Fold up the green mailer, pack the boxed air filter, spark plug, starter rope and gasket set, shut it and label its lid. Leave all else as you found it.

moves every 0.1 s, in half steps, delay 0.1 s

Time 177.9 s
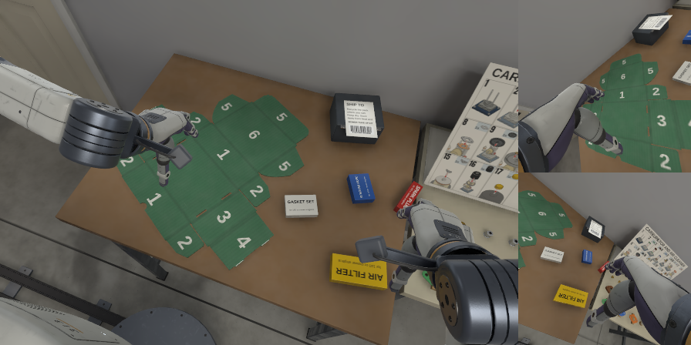C560 R563621289500600500534500594096t515488623i521606624m504606625r487607622l472604602e563628206 L469630337500600500466500406096t515512623i521394624m504394625r487393622l472396602e384585348

hold
R500496500 L500496500
R500482500e500482500 L500484500e500482500
R500466500e500466500 L500466500e500464500
R500450500e500450500 L500450500e500450500
R500442500e502442500 L498442498e500448498
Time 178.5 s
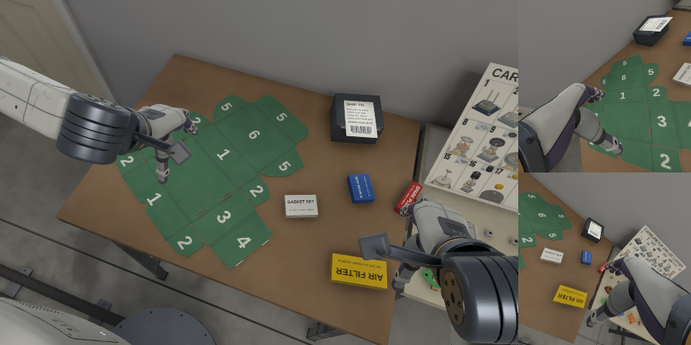C560 R563618289500600500534500594096t515488623i521606624m504606625r487607622l472604602e563624206 L469626337500600500466500406096t515512623i521394624m504394625r487393622l472396602e384582348

R500446500e502444500 L500446500e500452498
R500454500e500452500 L500452500e500456500
R500456500e500456500 L500456500e500456500
R500456500e500456500 L500456500e500456500
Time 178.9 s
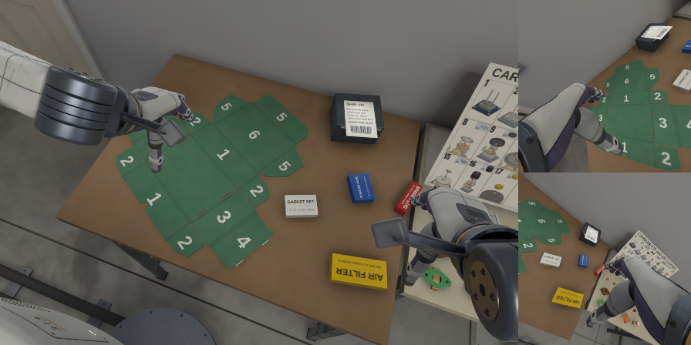C560 R563608289500600500534500594096t515488623i521606624m504606625r487607622l472604602e563614206 L469616337500600500466500406096t515512623i521394624m504394625r487393622l472396602e384572348

R500458500e500458500 L500458500e500456500
R500466500e498468500 L500466500e500460502
L500482500e500472502
R500496500 Le500490502
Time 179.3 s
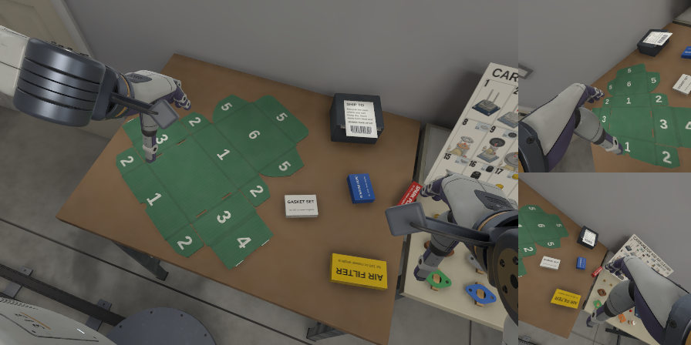C560 R563599289500600500534500594096t515488623i521606624m504606625r487607622l472604602e563606206 L469608337500600500466500406096t515512623i521394624m504394625r487393622l472396602e384564348

hold
hold
hold
L500498500
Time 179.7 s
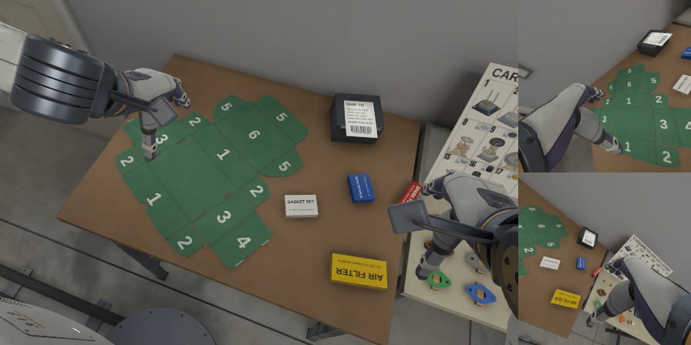C560 R563599289500600500534500594096t515488623i521606624m504606625r487607622l472604602e563606206 L469607337500600500466500406096t515512623i521394624m504394625r487393622l472396602e384563348

hold
R500502504
R501510508
R501518514
R502528520e501514508
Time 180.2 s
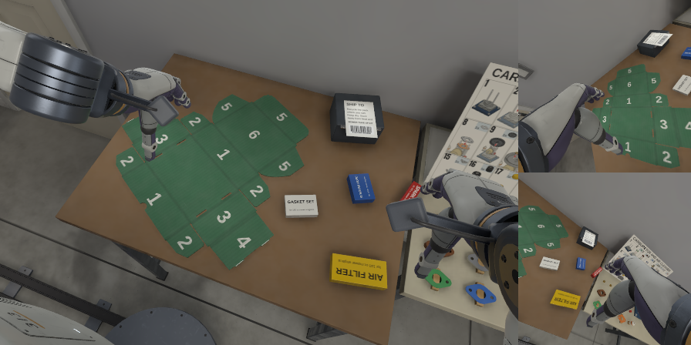C560 R563600290500600500534500594096t515488623i521606624m504606625r487607622l472604602e563605206 L469607337500600500466500406096t515512623i521394624m504394625r487393622l472396602e384563348

R502536528498500500500e501514512
R501544534e501516516
R497550540e501516516
R494558545500498500500e501522518
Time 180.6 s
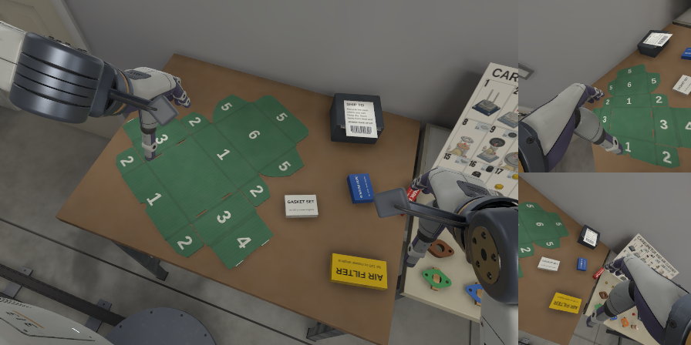C560 R563607296500600499534501594096t515488623i521606624m504606625r487607622l472604602e563607208 L469607337500600500466500406096t515512623i521394624m504394625r487393622l472396602e384562348

R490564549500496498500e501520518
R486570551498494498500e502522522
R480574554498492496500e502522524
R474574556500490496500e500524530
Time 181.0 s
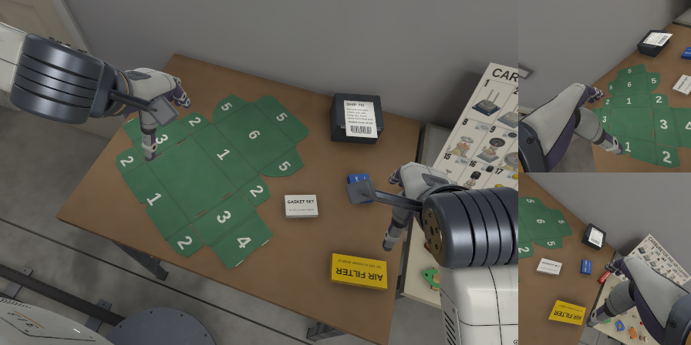C560 R561620305501600498532502595096t515488623i521606624m504606625r487607622l472604602e563611211 L469607337500600500466500406096t515512623i521394624m504394625r487393622l472396602e384563348

R466576557500490496500e501526532
R460576553500488496500e500520530
R456574552500486494500e502514528
R454574548502484494500e500512528
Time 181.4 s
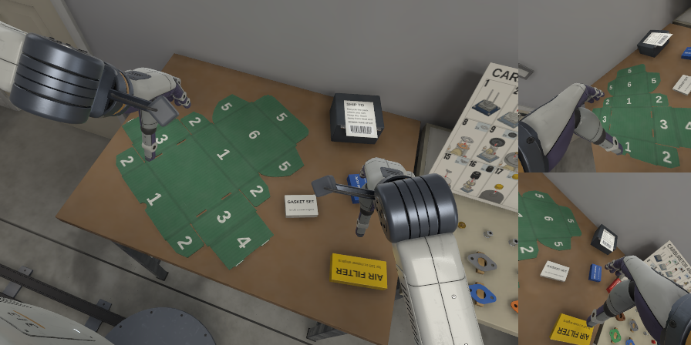C560 R555634316504600497525502597096t515488623i521606624m504606625r487607622l472604602e563616217 L469607337500600500466500406096t515512623i521394624m504394625r487393622l472396602e384563348

R451570544502482494500e500514530
R449566538502482494500e500510528
R449560534502482494500e500506528
R450554528502484494500e500504526
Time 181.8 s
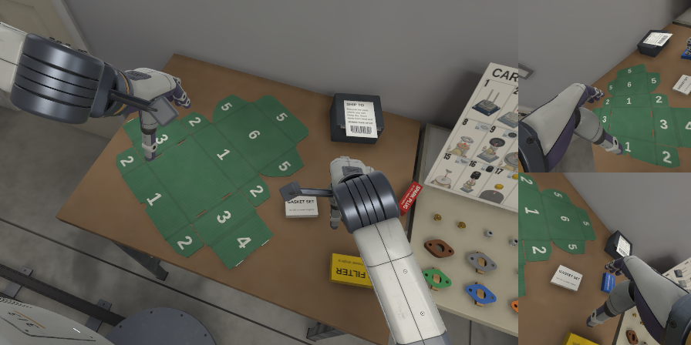C560 R545648324509600498513501599096t515488623i521606624m504606625r487607622l472604602e563618223 L469607337500600500466500406096t515512623i521394624m504394625r487393622l472396602e384563348

R454548524502484494500e500504524
R457542517500486496500e500504522
R465534515500488496500e501502518
R473528510500490496500e501500514
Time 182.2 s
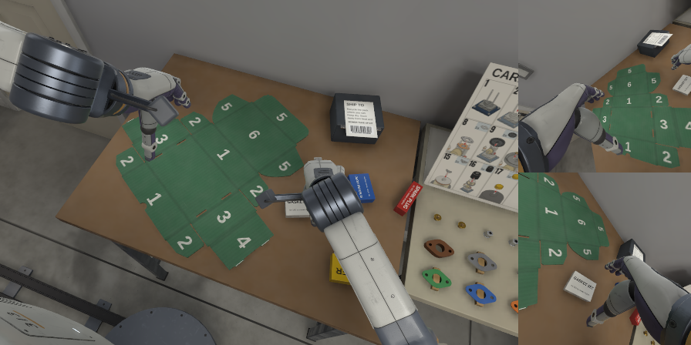C560 R537657328512599499503501600096t515488623i521606624m504606625r487607622l472604602e563619228 L469607337500600500466500406096t515512623i521394624m504394625r487393622l472396602e384563348

R479520508502492498500e501500510
R486512503e500498504
R494506500500498500500
hold
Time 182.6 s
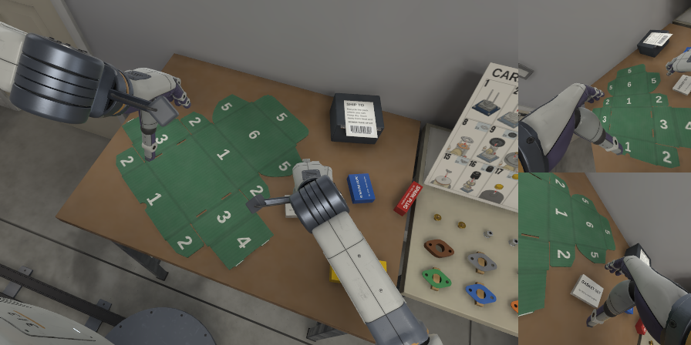C560 R533661330514599500499500600096t515488623i521606624m504606625r487607622l472604602e563619231 L469607337500600500466500406096t515512623i521394624m504394625r487393622l472396602e384563348

hold
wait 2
Ri501500500r500487501l500497502
Ri502500500m501500500r500460494l502476507
Ri502500500m502500500r502439468l506444494
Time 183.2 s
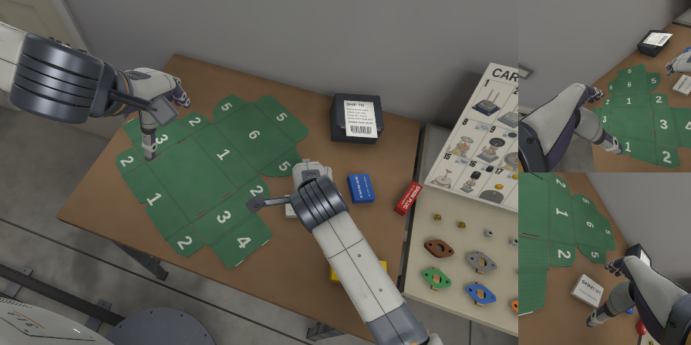C560 R533661330514599500498500600096t515488623i522605624m504606625r487598622l472602604e563619231 L469607337500600500466500406096t515512623i521394624m504394625r487393622l472396602e384563348

Rm502500500r503450451l507439465
Rr502476457l504463454
Rr501495478l501491465
Rl500500488
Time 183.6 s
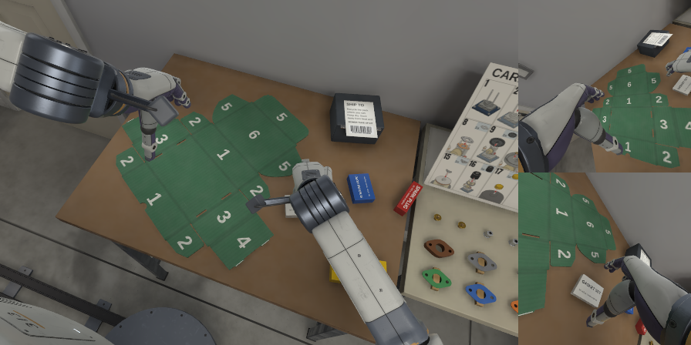C560 R533661330514599500498500600096t515488623i523606624m506606625r490540573l478537568e563619231 L469607337500600500466500406096t515512623i521394624m504394625r487393622l472396602e384563348

Rr500500495l501501495
Rr500501496
Li501500500r500513501l500503502
Li502500500m501500500r500540494l502524507
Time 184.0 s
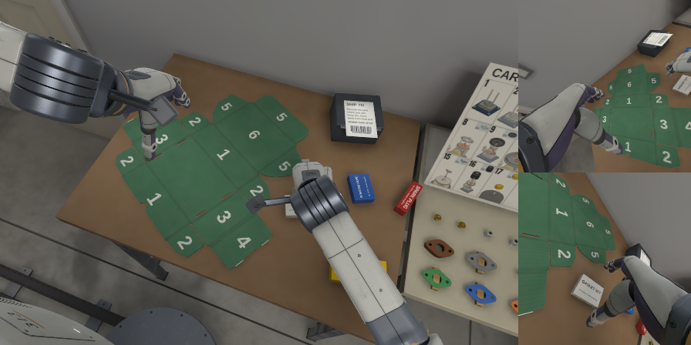C560 R533661330514599500498500600096t515488623i523606624m506606625r490540567l479539560e563619231 L469607337500600500466500406096t515512623i521394624m504394625r487394622l472396602e384563348

Li502500500m502500500r502561468l506556494
Lr503550451l507561465
Lr502524453l504537454
Lr501504474l501509465
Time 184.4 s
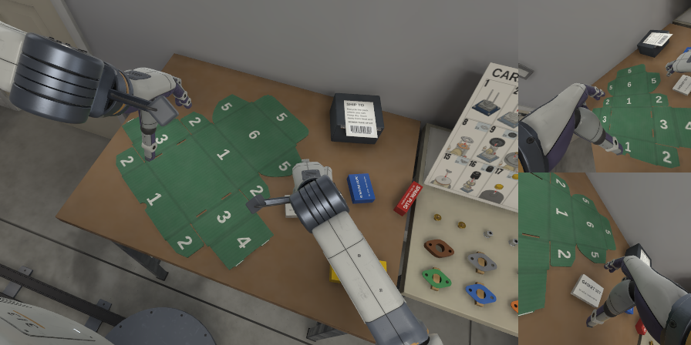C560 R533661330514599500498500600096t515488623i523606624m506606625r490540567l479539560e563619231 L469607337500600500466500406096t515512623i523394624m506394625r490460576l479463575e384563348

Lr500500491l500500488
Rt500502501i501497501m500498500 Lt500498501i501503501m500502500r500500498l501499495
R498512500t500505501i500492501m500495500 L483522515502510498500t500488501i501515501m500512500
R498528500500498500500t500504501 L461550535504526496500t500489501
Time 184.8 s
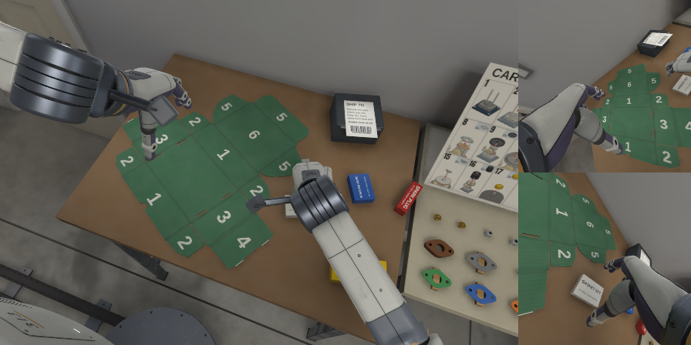C560 R533661330514599500498500600096t515489623i524604625m506605625r490540567l479539560e563619231 L469607337500600500465500406096t515511623i524396625m506395625r490460566l479462561e384563348

R498542502t500507501i500495500m500495500 L440574553505536492500t500487500i500511500m500512500
R498544502t500506500i500496500m500495500 L434580559507540491500t500488500i500511500m500512500
R498544502t500505500i500495500m500495500 L436582557507542491500t500487500i500512500m500512500
R500544500t500504500i500495500m500495500 L438578555507542491500t500486500i500511500m500512500e370570482
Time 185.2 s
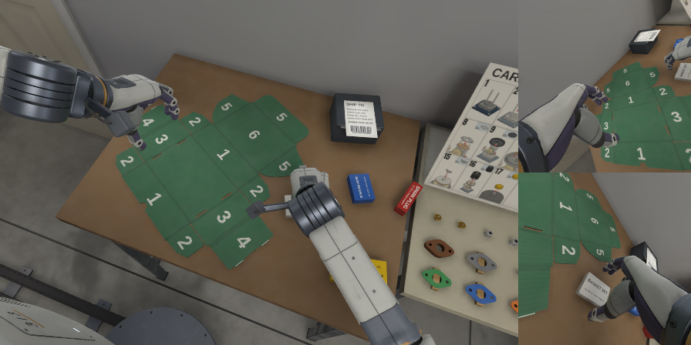C560 R532669330514599500497500600083t515498624i523594625m506598625r490540567l479539560e562622230 L457623348506600504441507419061t515492624i524417626m506414625r490460566l479461560e359578351

R502534500t500505500i500495500m500495500 L438578555507540491500t500497500i500499500m500501500
R500518498500498500500t500505500i500495500m500495500 L438580557507540491500t500494500i499501500m500502500r500500498l500500499
Rt500505500i500495500m500495500 L436582557507540491500t500497500i500503500m500505500r500499500
Rt500505500i500495500m500495500 L438578557507540491500m500505500r500500501
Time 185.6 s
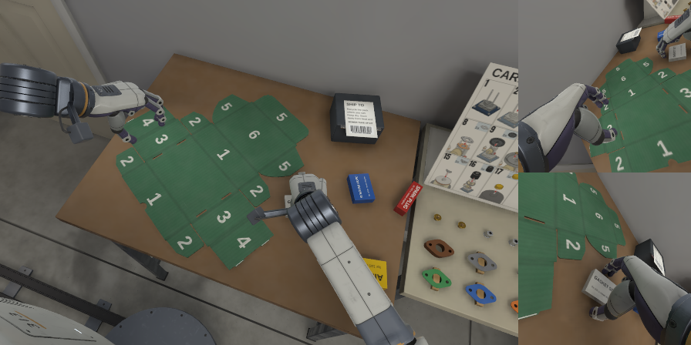C560 R533674330514599500497500600072t515503624i523588625m506592625r490540567l479539560e562624230 L445639359513599506422514439048t515484624i524421626m506420625r490460565l479461559e337591345

R500500500t500505500i500495500m500495500 L438580555507540491500t500501500i500501500m501500500r500500501
Rt500505500i500495500m500495500 L438580557507542491500t500495499i500503499m500502499r500500499e441518461
Rt500505500i500495500m500495500 L442574553507538491500t499500500i500501500m500501500r500500499
Rt500504500i500495500m500495500 L448566550507534491500t500496500i500503500m500504500
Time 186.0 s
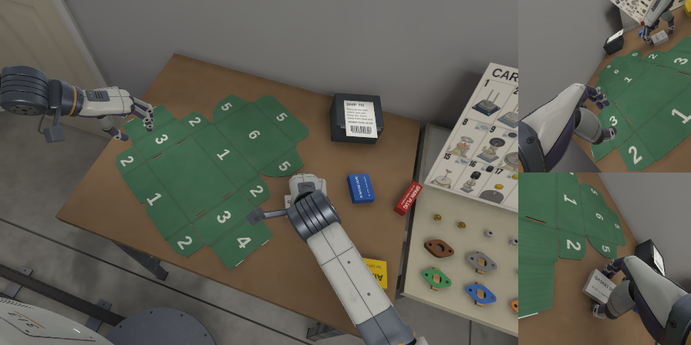C560 R533673330514599500497500600060t515509624i523583625m506585625r490540567l479539560e562624230 L433654370519598506410520462042t515481624i524425625m506423625r490460566l479461559e324596337

Rt500504500i500495500m500495500 L457556542506528494500t500501500i500499500m500501500r500500501l500500501
Rt500504500i501495500m500495500 L472534528506518496500t500501500
Rt500504500i501495500m500495500 L489514513
Rt500504500i500495500m500495500 L500500502502504500500
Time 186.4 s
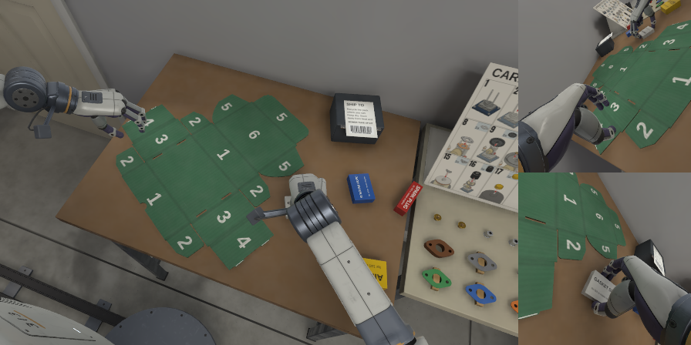C560 R533673330514599500497500600050t515513624i524578625m506579625r490540567l479539560e562624230 L427661375524597506406525475043t515482624i524424625m506424625r490460566l478461560e322599335

Rt500499500i499500500m500495500
Rt500502500i500499500m500499500
Rt500507499i500497499m500499499r500500498l500500499
Rt500513499i500495500m500497499r500500497l500500497
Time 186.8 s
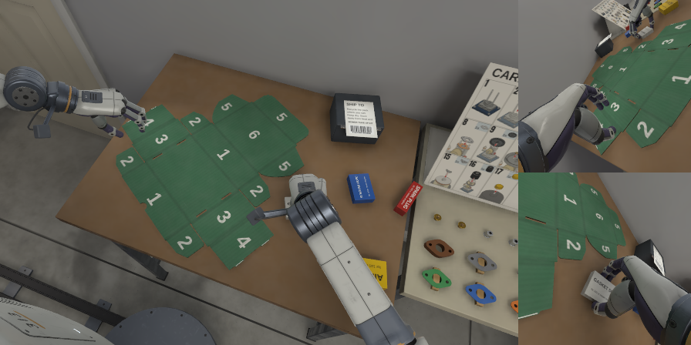C560 R533673330514599500497500600050t515512624i524577625m506577626r490540567l479539560e562624230 L428661375524597506406524475043t515482624i524424625m506424625r490460567l478461560e322599335

Rt500513499m500495499r500500497l501500497 L500500498
Ri499493500m500494499r500500497
Ri499493499m500493499r500500497l501501497
Rr500500497
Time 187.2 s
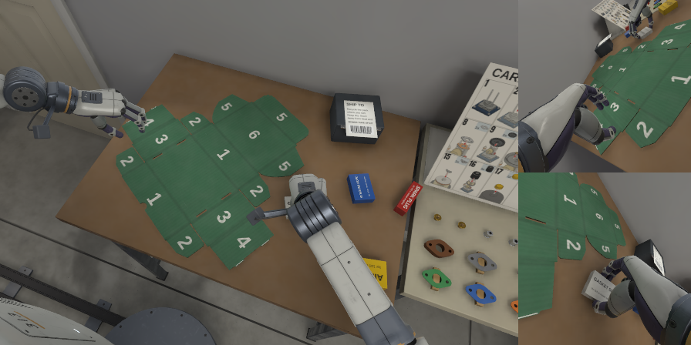C560 R533673330514599500497500600047t515515625i523576626m506577625r490540562l479540555e562624230 L428661375523597506406524475043t515482624i524424625m506424625r490460567l478461560e322599335

Rr500500497l500500498
Rt501512498i500494499r500500497l500500498
R510494495
R523480488r500501497l500501498
R540474479
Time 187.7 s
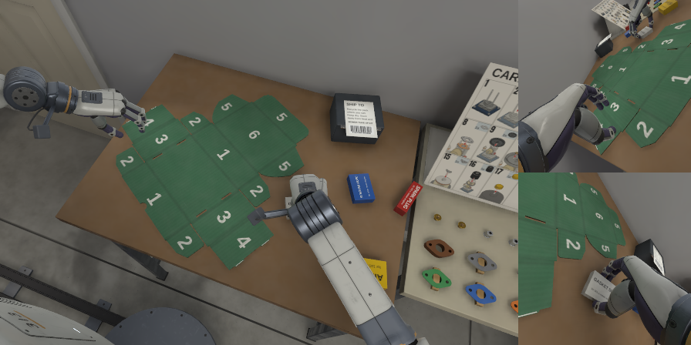C560 R534673329514599500497500600047t515514624i524576625m506577625r490540559l479540553e562623230 L428661375523597506406524475043t515482624i524424625m506424625r490460567l478461560e322599335

R554482472 L500500500
R563496465r500501499l500501499
R567500465
R562508469
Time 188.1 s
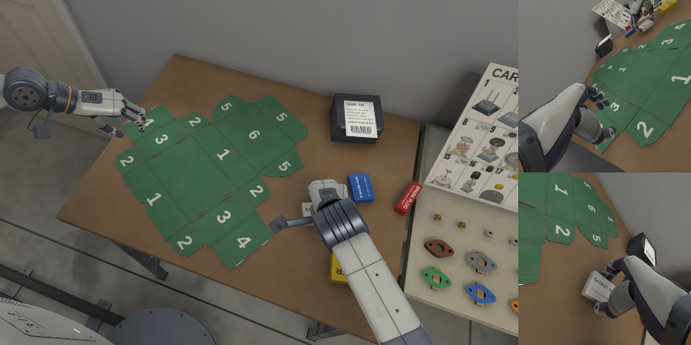C560 R544670324514599500497500600047t515514624i524576625m506577625r490541557l478541551e564616222 L428661375524597506406524475043t515482624i524424625m506424625r490460567l478461560e322599335

R552520474r499501499
R535526481
hold
hold
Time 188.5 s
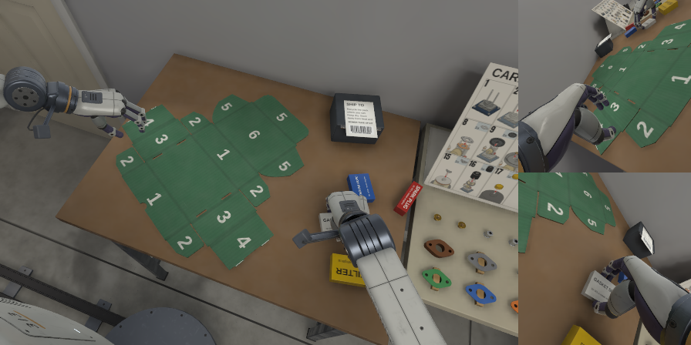C560 R553673319514599500497500600047t515514624i524576625m506577625r490542556l478542551e564610216 L428661375524597506406524475043t515482624i524424625m506424625r490460567l478461560e322599335

R500502500
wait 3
Rt501506500i500497500m500497500
Rt500499500i500499500m500499500
Rt500498500i500502500m500502500
Rt500497500i500505500m500505500
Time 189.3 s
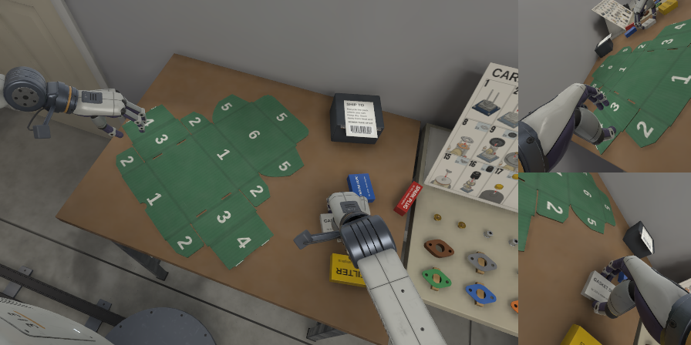C560 R553673319514599501497500600050t515512624i524576625m506577626r490542556l478542551e564610215 L428661375523597506406524475043t515482624i524424625m506424625r490460567l478461560e322599335

Rt500494500i500510500m500509500r500499502l500499501
Ri500511500r501497503l500499504
Rt500498500i500509500m500504500r500499506l500499503
Ri500506500r500499504l501499505
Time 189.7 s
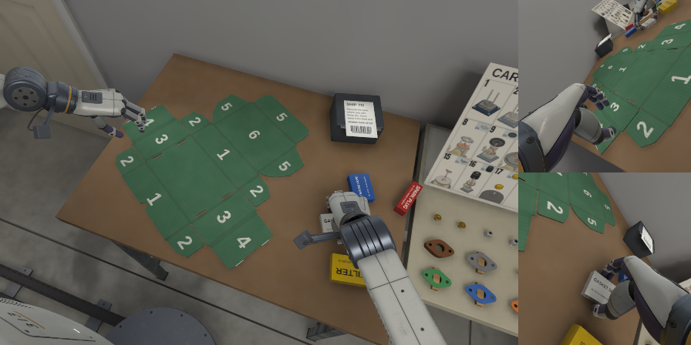C560 R553673319514599500497500600063t515507624i524586625m506585626r490540559l478541553e564610215 L428661375523597506406524475043t515482624i524424625m506424625r490460567l478461560e322599335

Rr500500503l500500503
Ri500502500r500500502l500500503
R500492500i500500499r500500502
R500476500i500499500r500500502
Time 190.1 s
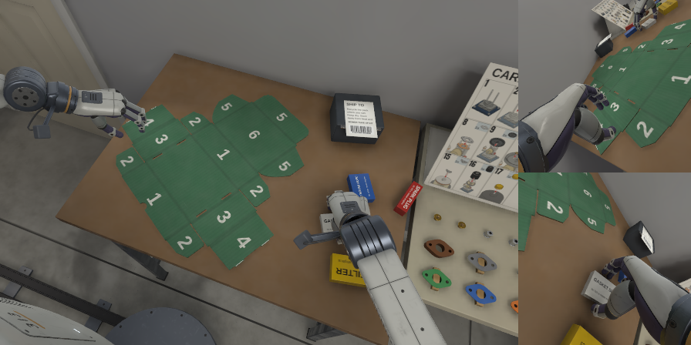C560 R553674319514599500497500600064t515508624i524589625m506586626r490540563l478540557e564610215 L428661375523597506406524475043t515482624i524424625m506424625r490460567l478461560e322599335

R500460500i500498500r500500502l501500501
R500454500i500497500r500500502
R500464500i500497500l500499501
R500480500l500499501
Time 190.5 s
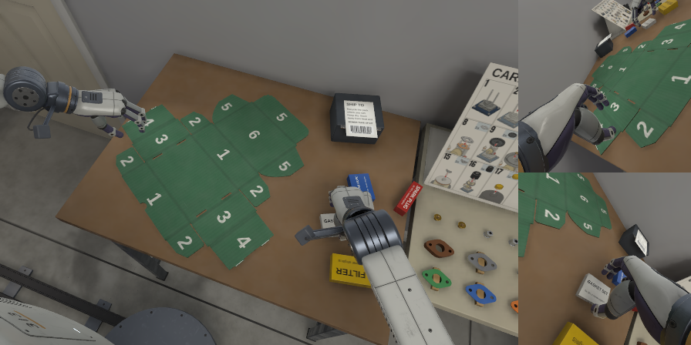C560 R553666319514599500497500600063t515508624i524586625m506586626r490540566l479540559e565607214 L427661375523597506406524475043t515482624i524424625m506424625r490460567l478461560e322599335

hold
hold
hold
R463496511504486506500t500505500i500494500m500495499 L500522500
R424494524511474509500 L500540500
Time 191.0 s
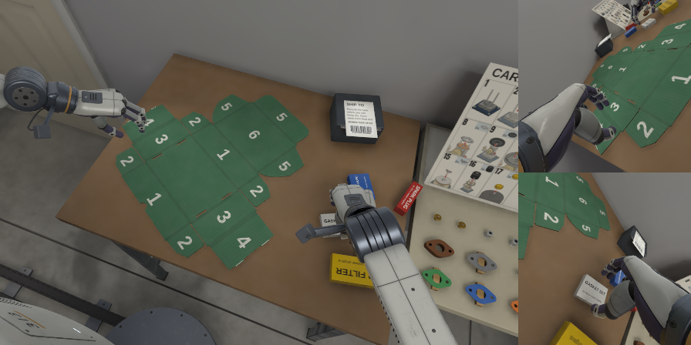C560 R553665319514599500496500600062t515508624i524585625m506586626r490540566l478539559e565607214 L428661375524597506406524475043t515482624i524424625m506424625r490460567l478461560e322599335

R396490532513464513500t500505500i500495500m500495500 L500538498
R394490534513462513500t500504500i500495500m500495500
R396490532511462513500t500504500 L500502500500498500500
R394490532513464513500t500504500m500496500e497534540
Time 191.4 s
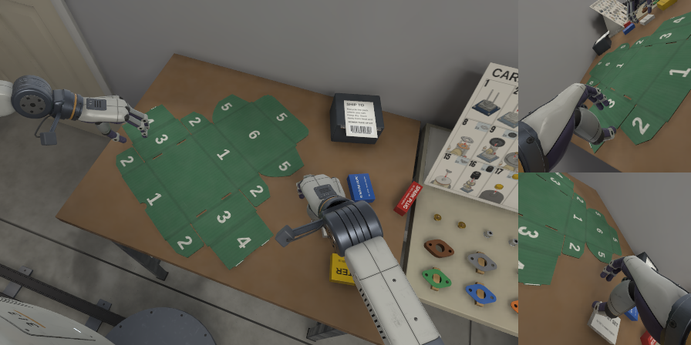C560 R534663325505599511474491596049t515514624i524578625m506579625r490540566l478539559e564611218 L428667375524597506406524475043t515482624i524424625m506424625r490460567l478461560e323601335

R396492532511464515500m500499500
R400496532511464515500t501510499i500495500m500495499r500501498l501500498
R414518527511466513500t500503500i500498500m500499500r500501500l501500500
R433536521511472509500t500499500i500501500r500500501
